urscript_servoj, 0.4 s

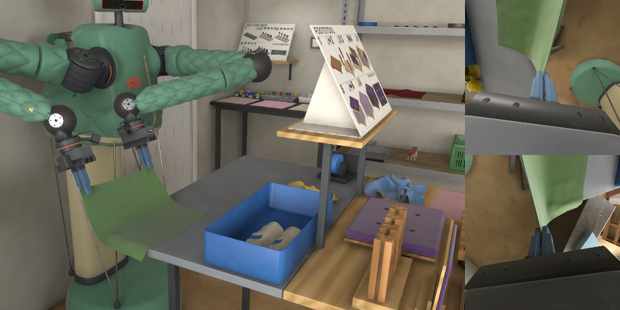R joints 56 116 -80 141 67 -46 -53, 403 -569 921, 38 0 -93, 93 0 38, 2. L joints 93 -10 -102 119 -111 91 40, 405 -296 922, 37 0 -93, -93 1 -37, 2. Torso joints 662. Base. Camera 1310 -1423 1385, -44 85 -28, 88 47 2
servoj([0.9725, 2.0273, -1.3998, 2.4671, 1.1774, -0.8078, -0.9319]) # right
rq_move(251) # right
servoj([1.6225, -0.1705, -1.7869, 2.0722, -1.9389, 1.5905, 0.6962]) # left
rq_move(250) # left
set_torso([0.662])
set_base([0.000, 0.000, 0.0000])

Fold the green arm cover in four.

servoj([0.9876, 2.0202, -1.3977, 2.4902, 1.1661, -0.8346, -0.9039]) # right
rq_move(255) # right
servoj([1.6270, -0.1548, -1.7844, 2.1058, -1.9366, 1.5979, 0.7120]) # left
rq_move(242) # left
set_base([0.000, 0.000, -0.0002])
